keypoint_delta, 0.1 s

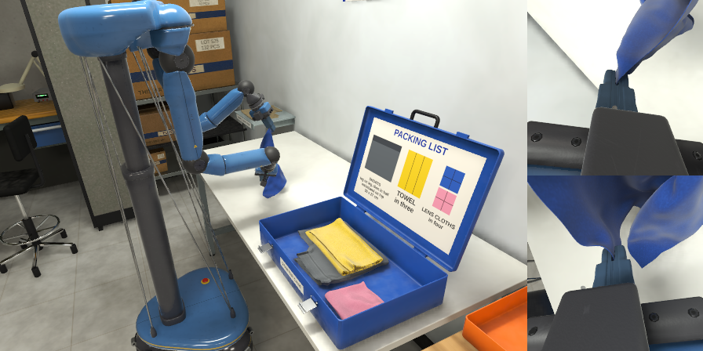R -57 741 1520, -21 75 63, 98 19 9, 2. L 1 540 1630, 46 88 7, -80 38 46, 2. Base. Camera 850, -3 43 90, 100 7 0

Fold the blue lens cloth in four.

R491477491524515490515511487 L509500506495502500503498496 B500500500
